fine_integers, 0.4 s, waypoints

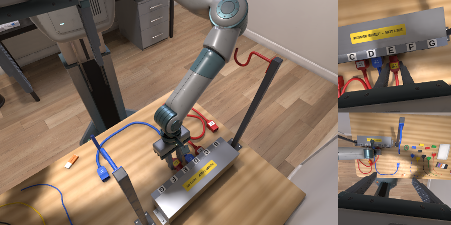R 506 -129 1328, 0 0 -100, 0 -100 0, 128. L 612 76 838, 15 2 -99, 9 -100 -1, 33. Camera 875 -128 1595, -51 34 -79, 55 84 0
50632,-12875,132794,31408,-3,-35,12800,61238,7591,83800,-31161,-1417,-2402,3312

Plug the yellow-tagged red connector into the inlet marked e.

50715,-12864,132803,31395,0,-36,12800,63234,7713,83800,-31114,-1440,-2643,0
